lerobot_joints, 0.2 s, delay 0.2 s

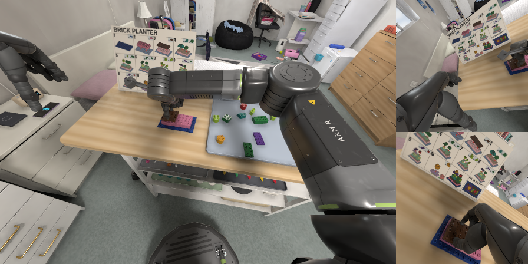R joints 108 12 -99 85 60 -82 100, 608 6 58, 4 10 -99, 93 -37 0, 22, tips 15 20 124, 15 70 126, 7 45 65, -10 42 58, -22 41 53. L joints 98 50 -43 110 71 -111 46, 497 261 262, 0 -1 -100, -100 0 0, 96, tips 15 12 123, 21 -106 124, 4 -106 125, -13 -107 122, -28 -104 102. Torso joints 172. Base. Head -11 40. Camera 166 -15 447, 62 -15 -77, -20 -98 4
{"right_j1.pos": 108.0, "right_j2.pos": 11.8, "right_j3.pos": -98.7, "right_j4.pos": 84.9, "right_j5.pos": 60.3, "right_j6.pos": -82.2, "right_j7.pos": 100.4, "right_grip.pos": 23, "right_thumb_x.pos": 14.7, "right_thumb_y.pos": 20.4, "right_thumb_z.pos": 124.4, "right_index_x.pos": 14.5, "right_index_y.pos": 69.9, "right_index_z.pos": 125.6, "right_middle_x.pos": 6.8, "right_middle_y.pos": 44.7, "right_middle_z.pos": 65.3, "right_ring_x.pos": -10.1, "right_ring_y.pos": 42.2, "right_ring_z.pos": 57.9, "right_little_x.pos": -22.0, "right_little_y.pos": 41.1, "right_little_z.pos": 52.7, "left_j1.pos": 98.4, "left_j2.pos": 50.1, "left_j3.pos": -43.1, "left_j4.pos": 109.5, "left_j5.pos": 71.3, "left_j6.pos": -110.9, "left_j7.pos": 46.1, "left_grip.pos": 100, "left_thumb_x.pos": 15.1, "left_thumb_y.pos": 12.0, "left_thumb_z.pos": 123.1, "left_index_x.pos": 21.1, "left_index_y.pos": -105.7, "left_index_z.pos": 124.2, "left_middle_x.pos": 4.0, "left_middle_y.pos": -106.2, "left_middle_z.pos": 125.3, "left_ring_x.pos": -12.5, "left_ring_y.pos": -106.9, "left_ring_z.pos": 121.5, "left_little_x.pos": -28.1, "left_little_y.pos": -104.4, "left_little_z.pos": 102.2, "t1.pos": 172.1, "forward.pos": 0.0, "left.pos": 0.0, "turn_left.pos": 0.0, "pan.pos": -11.5, "tilt.pos": 40.2}

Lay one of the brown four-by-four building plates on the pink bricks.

{"right_j1.pos": 107.7, "right_j2.pos": 11.5, "right_j3.pos": -98.7, "right_j4.pos": 84.1, "right_j5.pos": 60.0, "right_j6.pos": -81.8, "right_j7.pos": 100.0, "right_grip.pos": 7, "right_thumb_x.pos": 14.9, "right_thumb_y.pos": 28.8, "right_thumb_z.pos": 122.8, "right_index_x.pos": 15.6, "right_index_y.pos": 61.9, "right_index_z.pos": 123.8, "right_middle_x.pos": 6.8, "right_middle_y.pos": 44.5, "right_middle_z.pos": 64.6, "right_ring_x.pos": -10.2, "right_ring_y.pos": 42.2, "right_ring_z.pos": 57.9, "right_little_x.pos": -21.7, "right_little_y.pos": 41.1, "right_little_z.pos": 52.8, "left_j1.pos": 98.4, "left_j2.pos": 50.1, "left_j3.pos": -43.1, "left_j4.pos": 109.5, "left_j5.pos": 71.3, "left_j6.pos": -110.9, "left_j7.pos": 46.0, "left_grip.pos": 100, "left_thumb_x.pos": 15.1, "left_thumb_y.pos": 12.0, "left_thumb_z.pos": 123.1, "left_index_x.pos": 21.1, "left_index_y.pos": -105.7, "left_index_z.pos": 124.2, "left_middle_x.pos": 4.0, "left_middle_y.pos": -106.2, "left_middle_z.pos": 125.3, "left_ring_x.pos": -12.5, "left_ring_y.pos": -106.9, "left_ring_z.pos": 121.5, "left_little_x.pos": -28.1, "left_little_y.pos": -104.4, "left_little_z.pos": 102.2, "t1.pos": 172.1, "forward.pos": 0.0, "left.pos": 0.0, "turn_left.pos": 0.0, "pan.pos": -11.3, "tilt.pos": 40.1}
